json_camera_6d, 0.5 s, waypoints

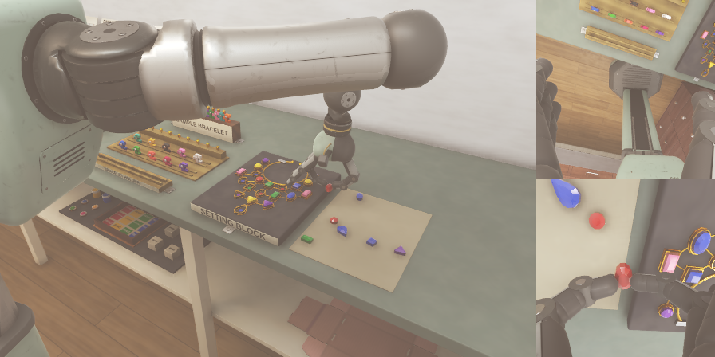R 143 20 953, -4 84 55, -94 -22 27, 10, tips 0 -16 129, 23 91 138, 0 12 131, -23 91 139. L -373 -462 936, 1 85 52, 94 17 -29, 126, tips 0 76 145, 23 -74 147, 0 -74 147, -23 -74 147. Base. Camera 589, -1 -85 -53
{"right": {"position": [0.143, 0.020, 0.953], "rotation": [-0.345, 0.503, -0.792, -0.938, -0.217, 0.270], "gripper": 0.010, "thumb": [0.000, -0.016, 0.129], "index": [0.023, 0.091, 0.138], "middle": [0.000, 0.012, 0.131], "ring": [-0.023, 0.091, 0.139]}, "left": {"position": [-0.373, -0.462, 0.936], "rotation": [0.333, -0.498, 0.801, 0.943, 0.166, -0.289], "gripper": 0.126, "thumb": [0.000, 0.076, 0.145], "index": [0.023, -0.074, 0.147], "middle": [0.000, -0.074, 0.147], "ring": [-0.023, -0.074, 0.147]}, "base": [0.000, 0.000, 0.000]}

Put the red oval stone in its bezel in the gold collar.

{"right": {"position": [0.027, 0.010, 0.980], "rotation": [-0.474, 0.471, -0.744, -0.880, -0.288, 0.379], "gripper": 0.000, "thumb": [0.000, -0.015, 0.128], "index": [0.023, 0.093, 0.137], "middle": [0.000, 0.008, 0.129], "ring": [-0.023, 0.095, 0.136]}, "left": {"position": [-0.373, -0.462, 0.936], "rotation": [0.334, -0.499, 0.800, 0.943, 0.165, -0.290], "gripper": 0.126, "thumb": [0.000, 0.076, 0.145], "index": [0.023, -0.074, 0.147], "middle": [0.000, -0.074, 0.147], "ring": [-0.023, -0.074, 0.147]}, "base": [0.000, 0.000, 0.000]}
